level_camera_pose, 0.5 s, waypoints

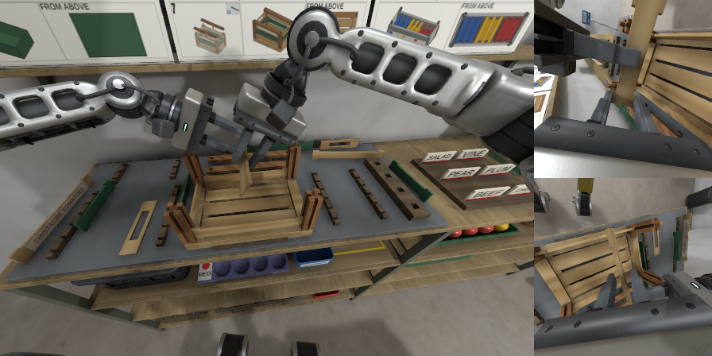R -43 218 276, -49 87 -5, -86 -49 -12, 25. L -64 219 340, 86 50 11, -50 87 -6, 37. Base. Camera 426, 0 70 71, 100 0 0
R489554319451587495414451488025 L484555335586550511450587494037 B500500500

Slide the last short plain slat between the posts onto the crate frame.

R490554319451587495414451488000 L484555335586550511450587494027
